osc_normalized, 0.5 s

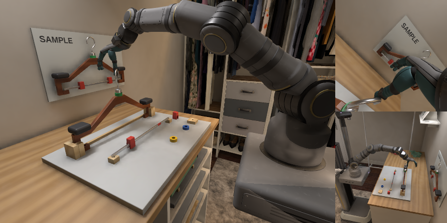R 697 31 1101, 21 0 -98, 98 -1 21, 74, tips 16 -4 105, 17 83 106, 4 82 106. Base. Camera 163 520 1166, 45 -83 -33, -88 -48 0

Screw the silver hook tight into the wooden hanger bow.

[-0.188, 0.170, -0.046, -0.213, 0.047, -0.042, -0.62, -0.014, 0.018, -0.004, 0.000, -0.021, 0.000, 0.000, -0.023, 0.000, 0.000, 0.000, 0.000]
